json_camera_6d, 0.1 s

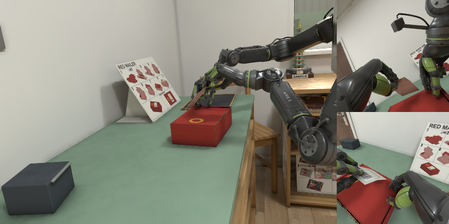R 141 -34 1115, -2 96 -27, -98 4 20, 20, tips 15 29 125, 24 64 125, 6 64 125, -10 40 66, -21 39 60. L 137 -93 1012, -74 51 44, 58 82 2, 0, tips 15 -35 124, 24 -46 124, 6 -49 125, -10 -42 58, -22 -41 53. Base. Camera 1132, -10 -96 -25
{"right": {"position": [0.141, -0.034, 1.115], "rotation": [-0.205, -0.268, -0.941, -0.979, 0.041, 0.202], "gripper": 0.020, "thumb": [0.015, 0.029, 0.125], "index": [0.024, 0.064, 0.125], "middle": [0.006, 0.064, 0.125], "ring": [-0.010, 0.040, 0.066], "little": [-0.021, 0.039, 0.060]}, "left": {"position": [0.137, -0.093, 1.012], "rotation": [0.353, -0.266, 0.897, 0.575, 0.818, 0.017], "gripper": 0.000, "thumb": [0.015, -0.035, 0.124], "index": [0.024, -0.046, 0.124], "middle": [0.006, -0.049, 0.125], "ring": [-0.010, -0.042, 0.058], "little": [-0.022, -0.041, 0.053]}, "base": [0.000, 0.000, 0.000]}

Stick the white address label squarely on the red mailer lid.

{"right": {"position": [0.143, -0.028, 1.117], "rotation": [-0.211, -0.266, -0.941, -0.977, 0.054, 0.204], "gripper": 0.025, "thumb": [0.015, 0.029, 0.124], "index": [0.023, 0.065, 0.125], "middle": [0.006, 0.075, 0.129], "ring": [-0.010, 0.040, 0.066], "little": [-0.021, 0.039, 0.060]}, "left": {"position": [0.137, -0.084, 1.014], "rotation": [0.332, -0.307, 0.892, 0.595, 0.802, 0.055], "gripper": 0.000, "thumb": [0.016, -0.040, 0.123], "index": [0.022, -0.043, 0.123], "middle": [0.006, -0.046, 0.124], "ring": [-0.010, -0.042, 0.058], "little": [-0.021, -0.040, 0.053]}, "base": [0.000, 0.000, 0.000]}
